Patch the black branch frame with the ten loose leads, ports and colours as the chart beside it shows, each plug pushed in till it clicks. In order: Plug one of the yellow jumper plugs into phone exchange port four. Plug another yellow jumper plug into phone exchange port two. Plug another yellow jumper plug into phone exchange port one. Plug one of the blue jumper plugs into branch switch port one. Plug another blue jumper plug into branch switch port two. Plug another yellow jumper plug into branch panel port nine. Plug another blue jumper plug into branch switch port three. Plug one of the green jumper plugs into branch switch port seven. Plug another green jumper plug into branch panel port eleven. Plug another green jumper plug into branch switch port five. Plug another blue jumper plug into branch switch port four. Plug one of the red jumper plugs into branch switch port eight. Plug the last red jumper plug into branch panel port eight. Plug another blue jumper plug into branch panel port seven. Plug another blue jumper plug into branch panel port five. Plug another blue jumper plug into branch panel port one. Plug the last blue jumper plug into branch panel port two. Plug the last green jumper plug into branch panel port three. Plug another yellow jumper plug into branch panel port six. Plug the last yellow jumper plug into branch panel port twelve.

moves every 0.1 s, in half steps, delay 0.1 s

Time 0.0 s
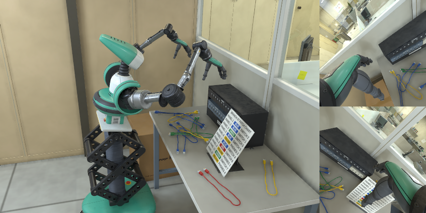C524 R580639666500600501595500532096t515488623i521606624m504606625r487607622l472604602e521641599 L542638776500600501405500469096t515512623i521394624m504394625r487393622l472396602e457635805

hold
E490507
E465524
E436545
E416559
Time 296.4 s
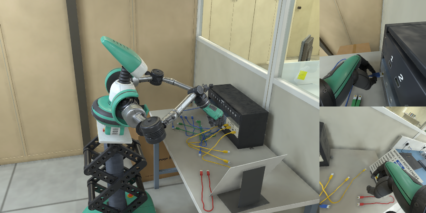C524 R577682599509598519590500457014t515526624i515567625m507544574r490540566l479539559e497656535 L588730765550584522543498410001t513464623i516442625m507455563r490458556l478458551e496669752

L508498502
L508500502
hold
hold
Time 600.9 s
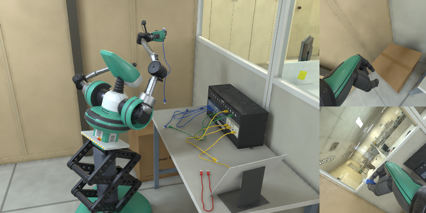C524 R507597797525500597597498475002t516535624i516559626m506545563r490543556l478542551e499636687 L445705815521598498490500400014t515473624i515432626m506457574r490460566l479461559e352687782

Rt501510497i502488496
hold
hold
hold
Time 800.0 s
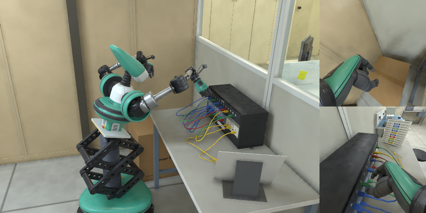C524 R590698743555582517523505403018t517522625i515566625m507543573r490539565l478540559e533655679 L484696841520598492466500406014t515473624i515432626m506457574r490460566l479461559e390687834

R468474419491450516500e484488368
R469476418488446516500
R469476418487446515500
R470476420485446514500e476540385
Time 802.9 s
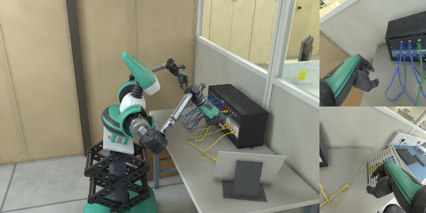C524 R573682600511598518586500448015t515526625i515568626m506544574r490540566l479539560e497678549 L548695771515598487434500425014t515473624i515432626m506457574r490460566l479461559e458687799

hold
hold
hold
hold
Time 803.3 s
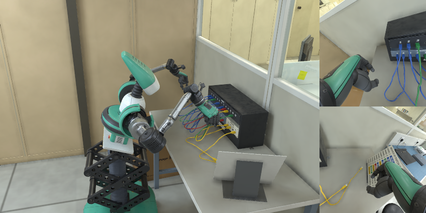C524 R572682601511598517585500448015t515526625i515568626m506544574r490540566l479539560e497678549 L548696772516598486434500425014t515473624i515432626m506457574r490460566l479461559e458687799

hold
hold
hold
hold
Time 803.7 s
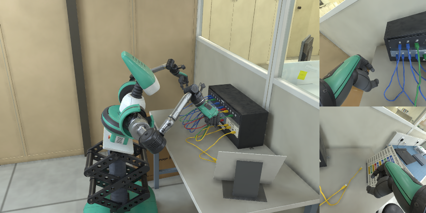C524 R572682601511598517585500448015t515526625i515568626m506544574r490540566l479539560e497678549 L548695771516598486434500425014t515473624i515432626m506457574r490460566l479461559e458687799

L500484498
L500466498498502498500
L501446492497502495500
L503434480495504493500
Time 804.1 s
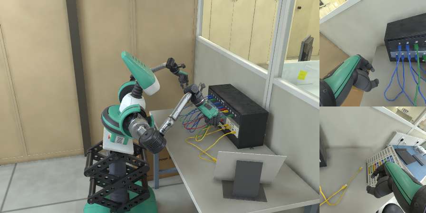C524 R572682601511598517585500448015t515526625i515568626m506544574r490540566l479539560e497678549 L548692771516598485434500425014t515473624i515432626m506457574r490460566l479461559e459686799

L507442457495504493500
L510462433493504493500
L515494405493506493500
L515522387493506491500
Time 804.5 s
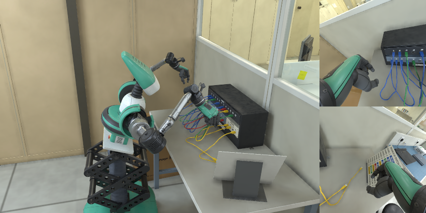C524 R572682601511598517585500448015t515526625i515568626m506544574r490540566l479539560e497678549 L549681763520596481432500427014t515473624i515432626m506457574r490460566l479461559e468684798

L517540375491506491500e555494484
L518544371491504493500e568496478
L516544371491506493500
L516546371491506493500
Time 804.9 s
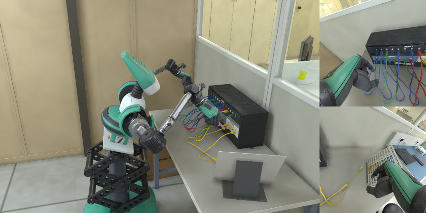C524 R572682601511598517585500448015t515526625i515568626m506544574r490540566l479539560e497678549 L553688738526593475429501429014t515473624i515432626m506457574r490460566l479461559e480683794

L516548371491506493500
L518546371491506491500e588500443
L518546371491506491500e581488436
L518544371491504491500e578484429
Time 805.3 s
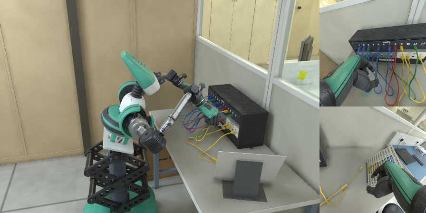C524 R572682601511598517585500448015t515526625i515568626m506544574r490540566l479539560e497678549 L557697711530590469426501432014t515473624i515432626m506457574r490460566l479461559e499684784

L516544371491504491500e578496417
L516546371491506493500
L518546371491506493500
L520546372491506491500
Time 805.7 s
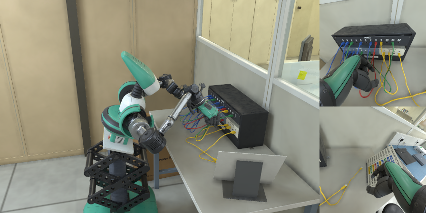C524 R572682601511598517585500448015t515526625i515568626m506544574r490540566l479539560e497677549 L560707683534587463424501435014t515473624i515432626m506457574r490460566l479461559e515683767

L520546373491506491500
L521550376491506491500e540532399
L528558385491504491500e529542403
L534568396491504493500e519544414
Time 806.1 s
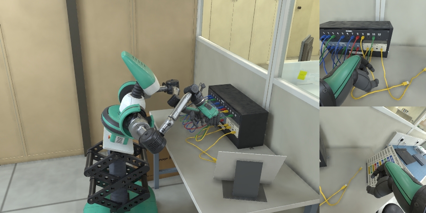C524 R572682601511598517585500448015t515526625i515568626m506544574r490540566l479539560e497678549 L564716657537582457422503438014t515473624i515432626m506457574r490460566l479461559e526687746

L542574413493504493500
L543580430493504493500
L540570448
L532556464497502495500
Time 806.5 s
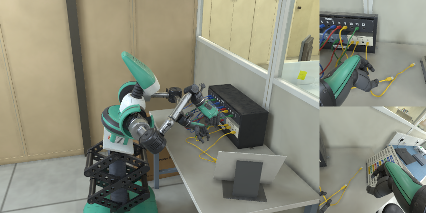C524 R572682601511598517585500448015t515526625i515568626m506544574r490540566l479539560e497678549 L572732637539578452420503440014t515473624i515432626m506457574r490460566l479461559e528695730

L523536479
L514522490
L509508497
hold
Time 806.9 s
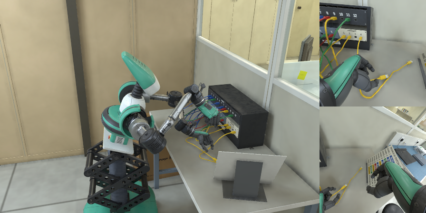C524 R572682601511598517585500448015t515526625i515568626m506544574r490540566l479539560e497678549 L577740631540577450419504441014t515473624i515432626m506457574r490460566l479461559e528699724

hold
hold
L504506499502500502500t500498501i500502500
L511514494505500505500t500497500i500505499
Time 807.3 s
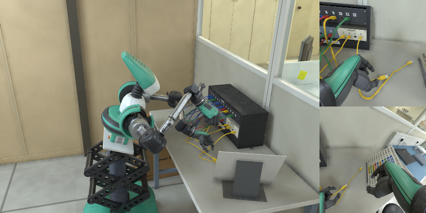C524 R572682601511598518585500448015t515526625i515568626m506544574r490540566l479539560e497678549 L577741631540577450419504441014t515473624i515432626m506457574r490460566l479461559e528699724

L518526487507502507500t500499500i500502500
L521536483509502507500
L521538479
L520532477504500503500t500498500i500503500
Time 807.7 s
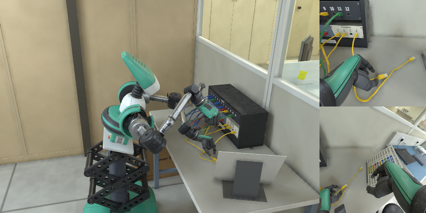C524 R572682601511598517585500448015t515526625i515568626m506544574r490540566l479539560e497678549 L581747628536581454419503442011t515472624i515435626m506457574r490460566l479461559e528700720

L515520480t500496500i500506500
L510510485t500496500
L505502493t500496500i501506500
Lt500496500i501506500
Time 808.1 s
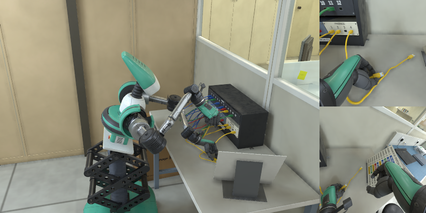C524 R572682601511598517585500448015t515526625i515568626m506544574r490540566l479539560e497678549 L584751624536582455419503442005t515469624i515440626m506457574r490460566l479461559e527702714

L498500500t500498500i501506500
L496502497t500492498i501509497m500500499r500500499
L496504497t502483494i503517493m500500497r500500497l501499498
L498504498t502475490i504523489
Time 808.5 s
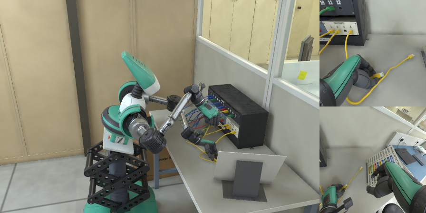C524 R572682601511598517585500448015t515526625i515568626m506544574r490540566l479539560e497678549 L584751624536582455419503442003t515468625i516443626m506457574r490460565l479461559e527702713

Li504522489m500500497r500500497l501499497
Lt502475491i504524489m500500497r500500497
Lt502476491m500500497l500500498
Lm500500497r500500497l500500498
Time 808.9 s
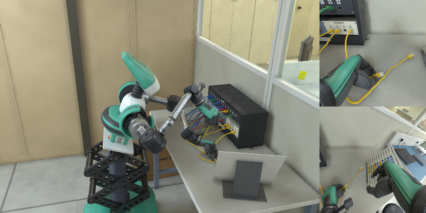C524 R572682601511598518585500448015t515526625i515568626m506544574r490540566l479539560e497678549 L584751624536582455419503442001t515466624i516443626m506457570r490460562l479460556e527703713

hold
Li505525489m500500497r500499497l500499498
hold
L500500502t503476491m500500497r500499498l500499498
L498496502500498500500
L495490503
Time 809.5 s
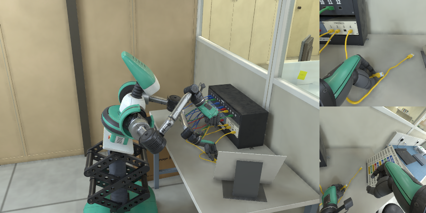C524 R572682601511598518585500448015t515526625i515568626m506544574r490540566l479539560e497678549 L584751624536582455419503442001t515466624i516443626m507456565r490459558l478459553e527703713

L489480506498498498500m500499498r500499499l500499499
L480472511496498497500
L465468519494498497500
L451464527493502495500r499499499l500500499
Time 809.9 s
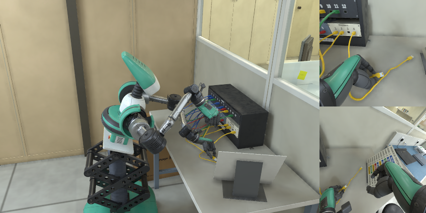C524 R572682601511598518585500448015t515526625i515568626m506544574r490540566l479539560e497678549 L580747626537580454420503440002t515466624i516443626m507455563r490458557l478458551e527701715

L434462534491504493500e505496559
L420460544487506492500e501498571
L412460557487508494500e497496583
L410460569489510494500
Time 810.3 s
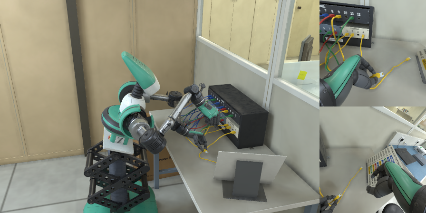C524 R572682601511598518585500448015t515526625i515568626m506544574r490540566l479539560e497678549 L566739633540574446418503443002t515466624i516443626m507455563r489458556l478458551e528700727

L413460580491508495500e490464590
L426458584494506497500e485432583
L454458574500502500500e483426568
L484454562504496503500e482444554
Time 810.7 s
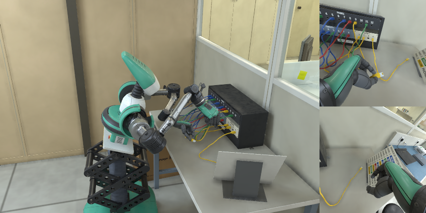C524 R572682601511598518585500448015t515526625i515568626m506544574r490540566l479539560e497678549 L550730649540570440415502447002t515466624i516443626m507455563r489458556l478458551e526693745

L511448562507488505500
L526438569511482508500
L528430581511476508500
L524428593509468505500
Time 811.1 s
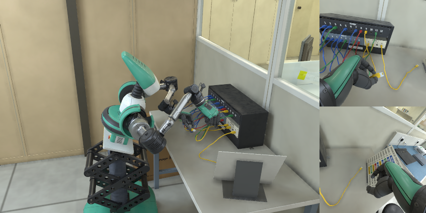C524 R572682601511598518585500448015t515526625i515568626m506544574r490540566l479539560e497678549 L553719663542574448421502439002t515466624i516443626m507455563r489458556l478458551e522683755

L517432602507462505500e463440543
L510438607505456505500e451408539
L501450611504448503500e441398531
L499460611502442502500e436400519
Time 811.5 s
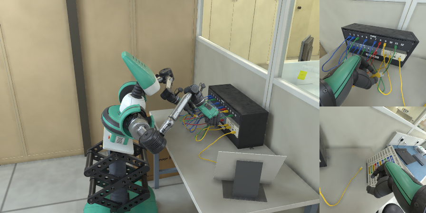C524 R572682601511598518585500448015t515526625i515568626m506544574r490540566l479539560e497678549 L556706685552578464441503420002t515466624i516443626m507455563r489458556l478458551e514670765

L511470601502438502500e447412500
L532474584502438502500e465424476
L559478564501440504500t505476491r500499500e491442454
L580480547501442504500e510454435
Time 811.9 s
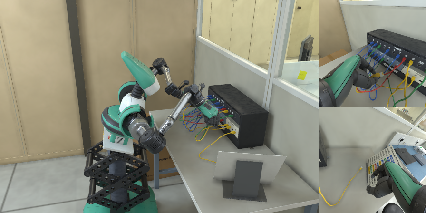C524 R572682601511598517585500448015t515526625i515568626m506544574r490540566l479539560e497678549 L560700706561578489479503402002t515466624i516443626m507455563r489458556l478458551e503653766

L590490536501446504500e525474427
L591500528501452504500e532486422
L589512524502462502500t502476490e537504429
L582518521502470500500e540518439
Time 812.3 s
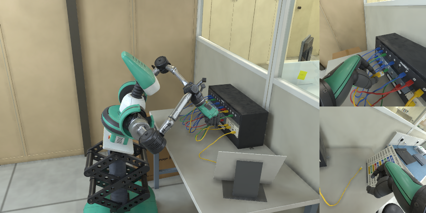C524 R572682601511598517585500448015t515526625i515568626m506544574r490540566l479539560e497678549 L579699714558581512515503401002t517466624i516443626m507455563r490457556l478458551e507646752

L568526517500478502500
L555524512500484500500
L539526510500492500500
L527522508
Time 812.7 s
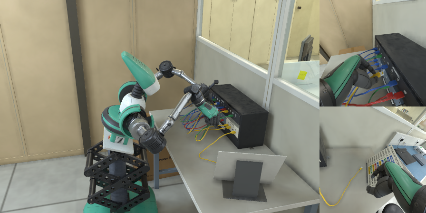C524 R572682601511598517585500448015t515526625i515568626m506544574r490540566l479539560e497678549 L592704717554581521530504405001t517466624i516443626m507455563r490457556l478458551e515651742

L515516506
L510510504500500498500
hold
hold
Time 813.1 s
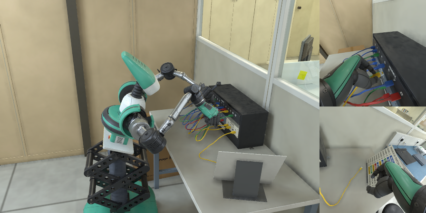C524 R572682601511598517585500448015t515526625i515568626m506544574r490540566l479539560e497678549 L595707718555581521531504405001t517466624i516443626m507455563r490457556l478458551e517654740

Lt501477491
hold
hold
hold
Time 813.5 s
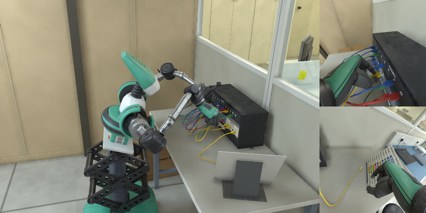C524 R572682601511598518585500448015t515526625i515568626m506544574r490540566l479539560e497678549 L595707718555581521531504405002t516466624i516443626m507455563r490457556l478458551e517654740

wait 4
L509500505501504504500
L519500509503508509500
L515500508
hold
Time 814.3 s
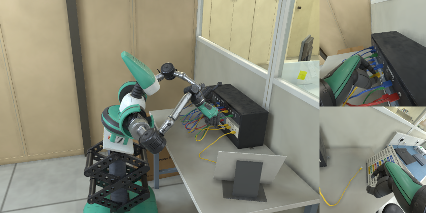C524 R572682601511598518585500448015t515526625i515568626m506544574r490540566l479539560e497678549 L597707719553582520528505404002t516466624i516443626m507455563r490457556l478458551e517655740

hold
hold
hold
Lt500477491i505525488
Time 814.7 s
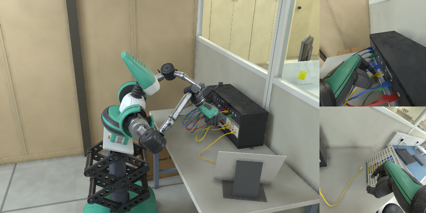C524 R572682601511598518585500448015t515526625i515568626m506544574r490540566l479539560e497678549 L598707720552583520527506404002t516466624i516443626m507455563r490457556l478458551e518655740

hold
hold
hold
hold
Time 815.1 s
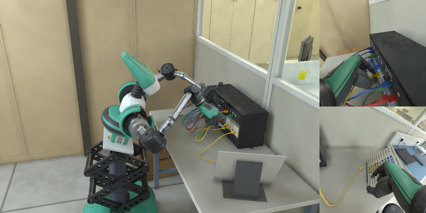C524 R572682601511598518585500448015t515526625i515568626m506544574r490540566l479539560e497678549 L598707720552583520527506404002t515466624i516443626m507455563r490457556l478458551e518655740

L502498498498500500500
L504496499496498499500
L508496501
L510498504
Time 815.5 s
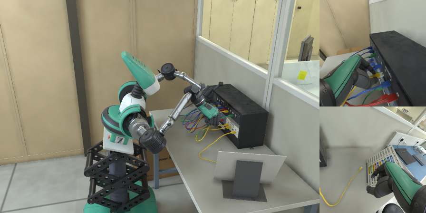C524 R572682601511598518585500448015t515526625i515568626m506544574r490540566l479539560e497678549 L598707719552583519528505404002t514466624i516443626m507455563r490457556l478458551e518655740

L510500504t504476491
L508500501
L508500501
L510498502
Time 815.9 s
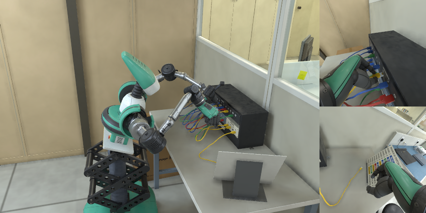C524 R572682601511598517585500448015t515526625i515568626m506544574r490540566l479539560e497678549 L600707720552583519528504404002t514466624i516443626m507455563r490457556l478458551e518656739

L508500501
hold
hold
hold
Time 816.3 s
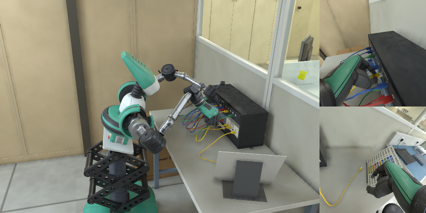C524 R572682601511598518585500448015t515526625i515568626m506544574r490540566l479539560e497678549 L601706720552583519528504404002t514466624i516443626m507455563r490457556l478458551e519656739

L512504502496496497500t505472488i506528486
L520504501494492497500t505469486i506531484
L524506502492490497500i506531483
L526504502492490497500
